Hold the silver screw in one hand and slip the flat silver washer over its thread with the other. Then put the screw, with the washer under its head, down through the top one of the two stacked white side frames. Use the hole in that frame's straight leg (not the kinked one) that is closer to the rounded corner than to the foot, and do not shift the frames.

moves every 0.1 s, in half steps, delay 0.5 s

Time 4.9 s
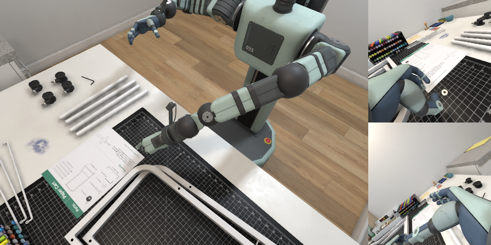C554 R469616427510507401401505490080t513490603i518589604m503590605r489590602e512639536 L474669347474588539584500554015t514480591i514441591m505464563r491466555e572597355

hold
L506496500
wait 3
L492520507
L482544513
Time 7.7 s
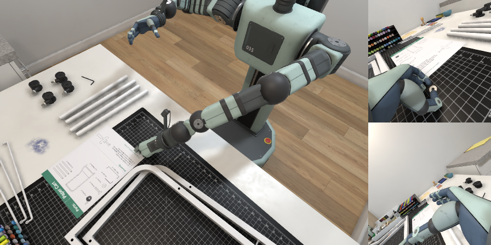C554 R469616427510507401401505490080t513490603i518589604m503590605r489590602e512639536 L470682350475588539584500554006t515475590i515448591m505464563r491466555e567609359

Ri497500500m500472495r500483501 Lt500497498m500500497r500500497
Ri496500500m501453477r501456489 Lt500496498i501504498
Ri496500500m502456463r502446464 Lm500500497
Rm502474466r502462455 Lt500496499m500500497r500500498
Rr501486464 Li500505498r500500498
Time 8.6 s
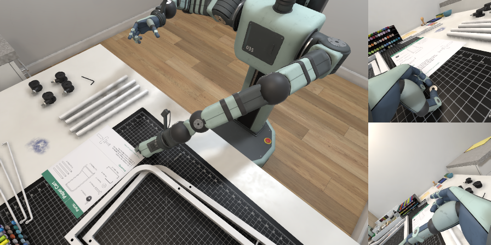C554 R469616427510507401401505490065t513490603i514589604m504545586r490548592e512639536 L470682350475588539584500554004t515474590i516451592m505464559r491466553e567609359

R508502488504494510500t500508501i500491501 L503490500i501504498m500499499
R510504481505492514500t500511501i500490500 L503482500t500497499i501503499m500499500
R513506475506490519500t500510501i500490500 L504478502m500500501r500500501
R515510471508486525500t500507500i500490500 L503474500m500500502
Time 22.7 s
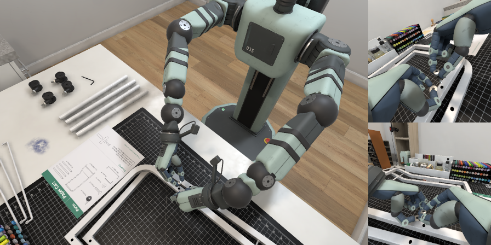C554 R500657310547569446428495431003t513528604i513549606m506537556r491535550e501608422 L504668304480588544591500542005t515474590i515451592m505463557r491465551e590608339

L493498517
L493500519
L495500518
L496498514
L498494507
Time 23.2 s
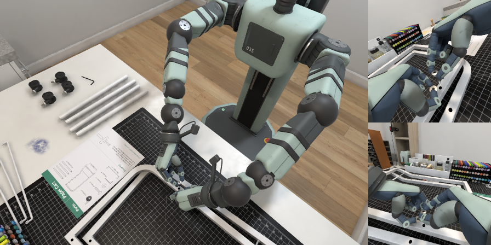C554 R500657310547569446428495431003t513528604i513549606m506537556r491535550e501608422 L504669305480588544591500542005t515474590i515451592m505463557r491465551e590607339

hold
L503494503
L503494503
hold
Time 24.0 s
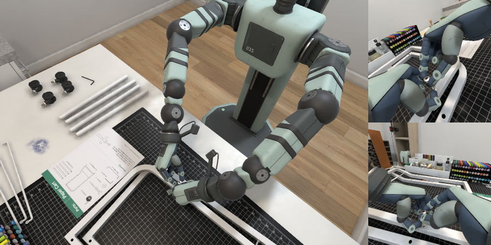C554 R500657310547569446428495431003t513528604i513549606m506537556r491535550e501608422 L502668308480588544591500542005t515474590i515451592m505463557r491465551e589605339

hold
L501496504
L500494503
L500492503
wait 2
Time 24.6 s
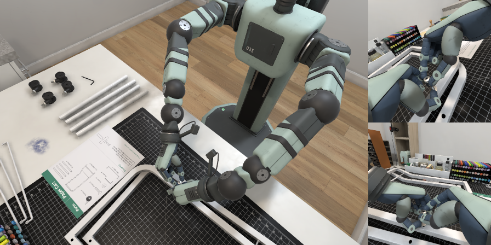C554 R500657310547569446428495431003t513528604i513549606m506537556r491535550e501608422 L502668308480588544591500542005t515474590i515451592m505463557r491465551e590604339

Lt500498500i500502500
Lt500499501i499500501m500500505r500501505
Lt500496501i500503501
Lt500496501i500504501
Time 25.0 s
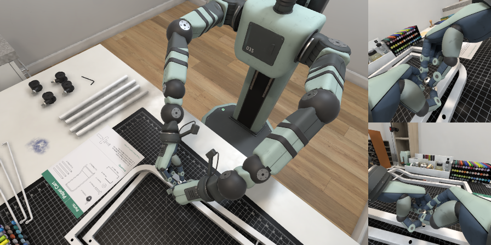C554 R500657310547569446428495431003t513528604i514549606m506537556r491535550e501608422 L502667308480588544591500542004t515474590i516452591m505463557r491465551e590604339

Lt500501500i500496500
Lt500506500i499490499
Lt500508500i499487499
Lt500505500i499492500
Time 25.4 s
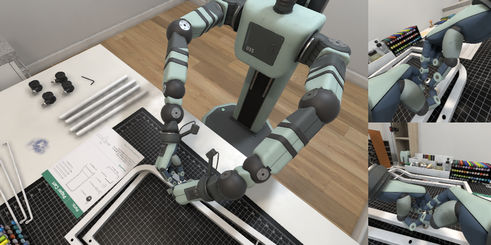C554 R500657310547569446428495431003t513528605i514549606m506537556r491535550e501608422 L502667308480588544591500542001t515472590i516454591m505463560r491466553e590604340

Lt500502500i500498500
hold
Li500502500
hold
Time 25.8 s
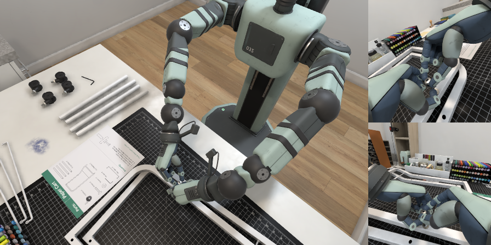C554 R500657310547569446428495431003t513528605i514549606m506537556r491535550e501608422 L502667308480588544591500542004t515473591i515449591m505463562r491466556e590604340

L503500503
L501504504
L500510503
L495512504
R500498503 L495512504
L495508504
L497506505
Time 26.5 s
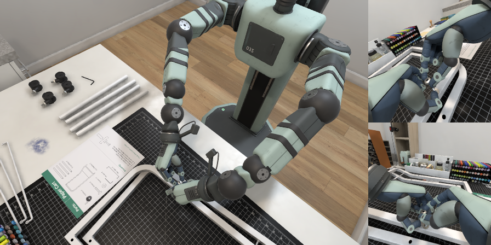C554 R500657310547569446428495431003t513528605i514549606m506537556r491535550e501608422 L502667308480588544591500542010t515477591i515445591m505463562r491466556e590604339

hold
hold
hold
L501500502
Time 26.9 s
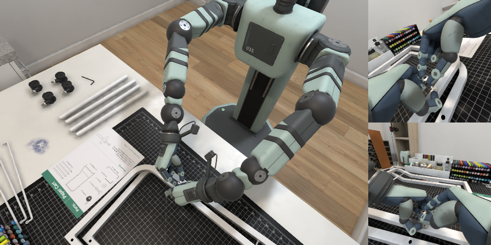C554 R500657310547569446428495431003t513528605i514549606m506537556r491535550e501608422 L501670308480588544591500542010t515477591i515445591m505463562r491466556e588607340

L501502502
L501504504
L503504503
hold
hold
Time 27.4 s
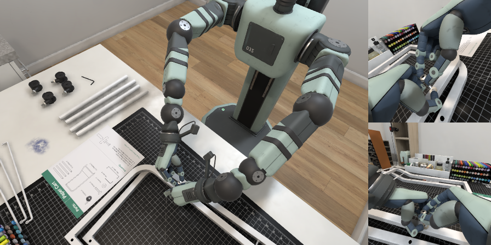C554 R500657310547569446428495431003t513528605i514549606m506537556r491535550e501608422 L500671308480588544591500542010t515477591i515445591m505463562r491466556e588608340

Lt499500500
hold
Lt499499500i500501500
L501498504t499496500i500505500
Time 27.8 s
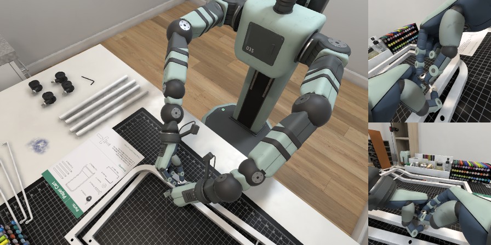C554 R500657310547569446428495431003t513528605i514549606m506537556r491535550e501608422 L500672308480588544591500542010t515476590i515445591m505463562r491466556e587609340

L502498506
Li501505500
Lt500498500i501505500
L501498504t500502500i500501500
Lt500499499i500503498m500500499r500500498
Li500502498m500500497
Lt500497499r500500497
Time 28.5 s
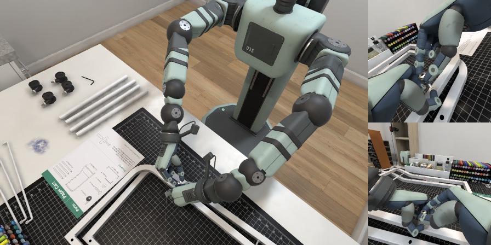C554 R500657310547569446428495431003t513528605i514549606m506537556r491535550e501608422 L501672308480588544591500542004t515473590i515449592m505463562r491466556e588609340

Lm500500497
R501498504497502500500 L503494503m500500498r500500498
L503492503t500498499m500500498r500500498
R500498506497500500500 L504490505
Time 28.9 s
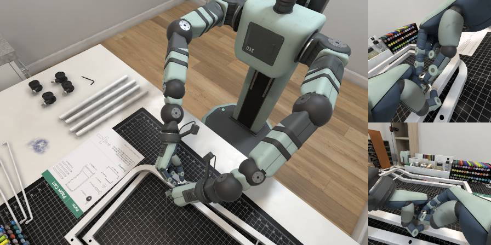C554 R500657310547569446428495431003t513528605i514549606m506537556r491535550e501608422 L501672308480588544591500542005t515474590i515450592m505463562r491466555e588608340

L507488502
R501500504497500500500 L508486501
R501500504496500498500 L508486503
L505490503
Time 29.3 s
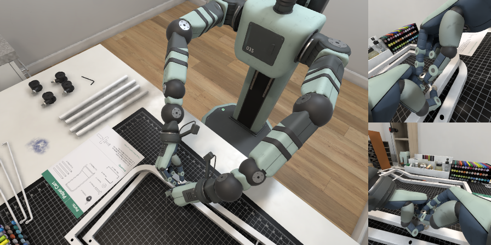C554 R500657310547569445427495432003t513528605i514549606m506537556r491535550e501608423 L501672308480588544591500542004t515474590i515450591m505463558r491466552e588608340

L503490503
hold
L501494504
hold
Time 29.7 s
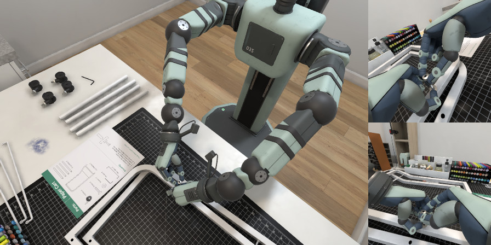C554 R500657310547568444427494432003t513528605i514549606m506537556r491535550e500608423 L502670308480588544591500542004t515474590i515450591m505463557r491466551e589606340

hold
hold
hold
hold
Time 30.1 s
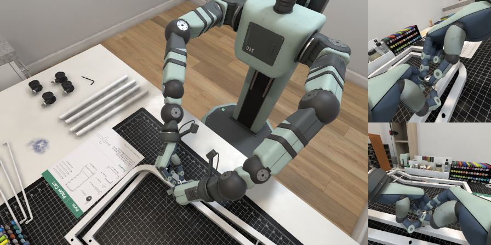C554 R500657310548567443427494432003t513528605i514549606m506537556r491535550e499609424 L502668308480588544591500542004t515474590i515450591m505463557r491466551e590605339

L501496504
L501494504
hold
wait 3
L501498502
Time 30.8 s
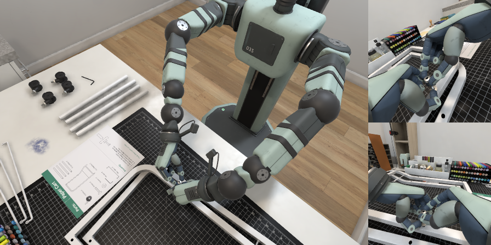C554 R500657310548567443427493432003t513528605i514549606m506537556r491535550e499609424 L502668308480588544591500542004t515474590i515450591m505463557r491466551e590604339

hold
L500496503
hold
Li500502500
Lt500499500i500502500
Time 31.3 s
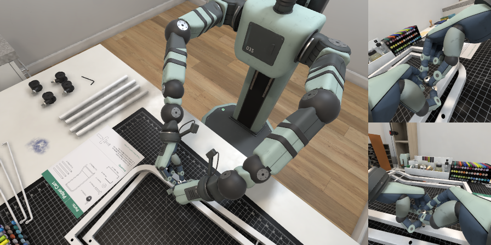C554 R500657310548567443427493432003t513528605i514549606m506537556r491535550e499609424 L502668308480588544591500542004t515474590i515450591m505463557r491466551e590604339

Lt500498501i500501501m500500505r500500504
Lt500496501i501504501
Lt500496501r500500504
Lt500496501i501505500m500500502
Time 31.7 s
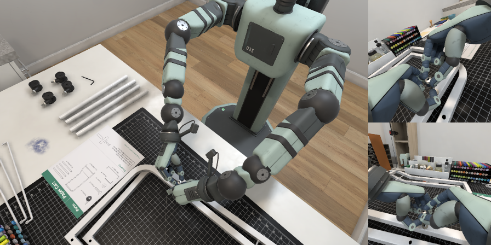C554 R500657310548567443427494432003t513528605i514549606m506537556r491535550e499609424 L502667308480588544591500542002t515472589i515452591m505463557r491466551e589604340

Lt500503500i499493499
Lt500509501i498488499
Lt500509500i498487499
Lt500505500i499494500
Li500499500
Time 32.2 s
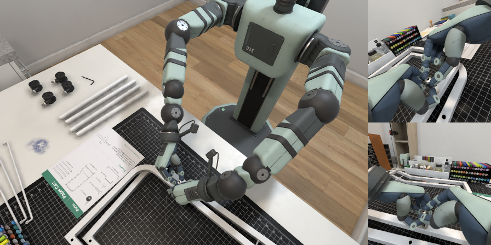C554 R500657310548567443427494432003t513528605i514549606m506537556r491535550e499609424 L502667308480588544591500542000t515469590i516455592m505463562r491466555e589604340

Li500502500
hold
L503500503
L500504503
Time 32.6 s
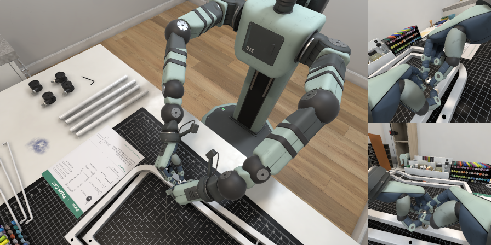C554 R500657310548567443427494432003t513528605i514549606m506537556r491535550e499609424 L502667308480588544591500542008t515475591i515446591m505463563r491466556e589604340

R500502503 L498508504
R498506501 L495510504
R496508501 L497510503
R496508501 L498512504
R497508503 L498508504
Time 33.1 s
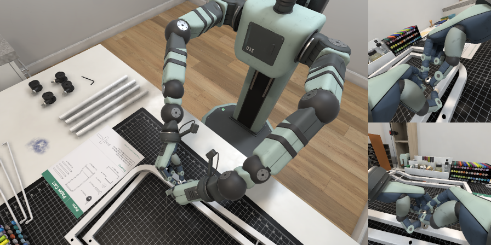C554 R500657310548567443427493432003t513528605i514549606m506537556r491535550e499609424 L502668308480588544591500542009t515476591i515445591m505463563r491466556e589604339

R500506503 L500504503
R501504504 L501502504
R501502504
hold
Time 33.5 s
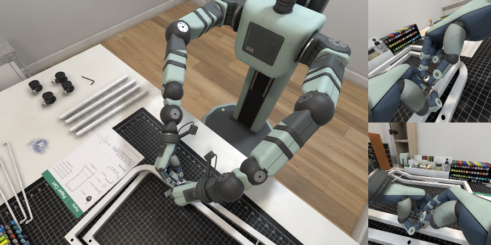C554 R499659310548567443427494432003t513528605i514549606m506537556r491535550e500610423 L501671308480588544591500542009t515476591i515445591m505463563r491466556e588607340

L503498503
hold
hold
L501500504
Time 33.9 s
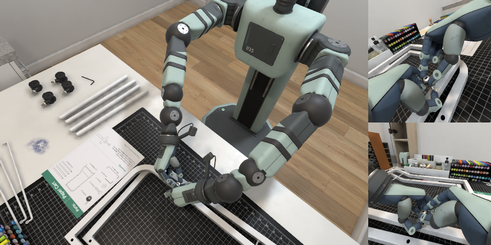C554 R499661310548567443427494432003t513528605i514549606m506537556r491535550e500611423 L501672308480588544591500542009t515476591i515445591m505463563r491466556e588609340

L502500506
L502500506
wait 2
Lt499498500i500503501
L501500504t500496500i501504501
Li501505500
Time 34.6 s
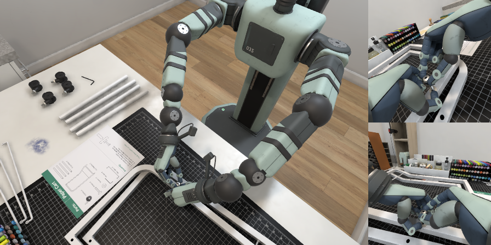C554 R499661310548567443427493432003t513528605i514549606m506537556r491535550e500611423 L501672308480588544591500542009t515476591i515445591m505463563r491466556e588609340

Li501506500
L501500504i500501499
Lt499501500i500502499
Lt499499498i500504497m500500498r500500498
Lm500500497
Lt500497499i501505498r500500497
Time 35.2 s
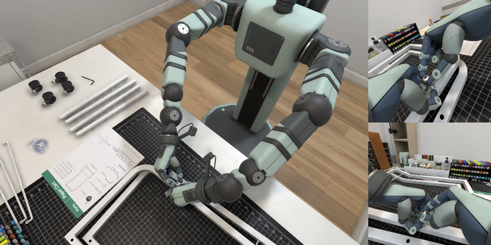C554 R499661310548567443427493432003t513528605i514549606m506537556r491535550e500611423 L501672308480588543591500542004t515473591i515449592m505463563r491466556e588609340

Lm500500497
Lm500500497r500500498
Lr500500498
hold
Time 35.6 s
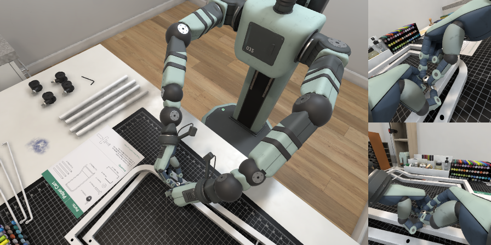C554 R499661310548567443427494432003t513528605i514549606m506537556r491535550e500611423 L501672308480588544591500542004t515474590i515450592m505463562r491466555e588609340

Lm500500497r500500498
hold
R500500503
R498502504496500498500 Lm500499499r500499498
R498504504
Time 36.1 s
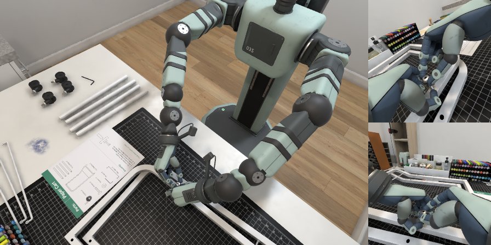C554 R499661310548567443427493432003t513528605i514549606m506537556r491535550e500611423 L501672308480588544591500542004t515474590i515450592m506463557r491466551e588609340

R500502503
R501502502
hold
hold
R501500504
